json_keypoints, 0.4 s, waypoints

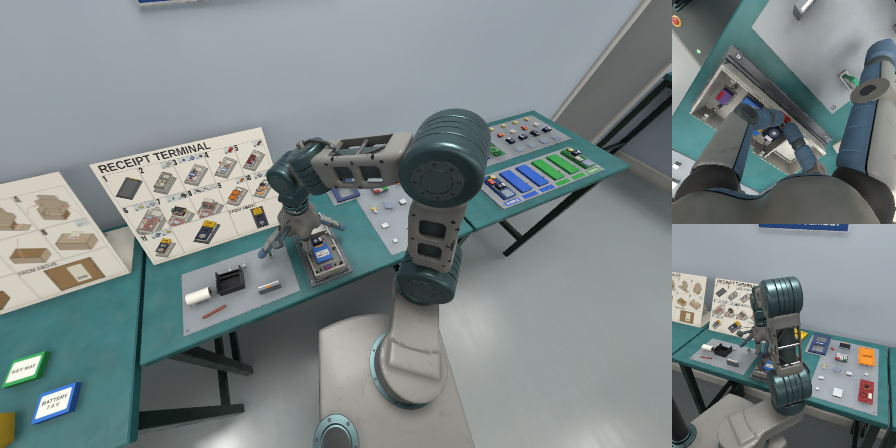R 379 229 54, 0 0 -100, 95 32 0, 6, tips 0 -13 157, 120 0 142, 0 12 156, -120 0 142. Base. Camera 13 159 636, 59 -4 -81, -6 -100 0
{"arm": {"points": [379.2, 228.9, 173.9, 366.5, 224.8, 53.9, 391.3, 233.2, 53.9], "thumb": [0.0, -13.1, 156.7], "index": [120.1, 0.0, 141.7], "middle": [0.0, 12.2, 156.5], "ring": [-120.1, 0.0, 141.6]}, "base": [0.0, 0.0, 0.000]}

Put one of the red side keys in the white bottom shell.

{"arm": {"points": [379.2, 229.0, 173.1, 361.1, 223.0, 53.2, 396.7, 235.1, 53.1], "thumb": [0.0, -17.7, 158.3], "index": [124.4, 0.0, 138.3], "middle": [0.0, 18.2, 158.1], "ring": [-124.5, 0.0, 138.2]}}
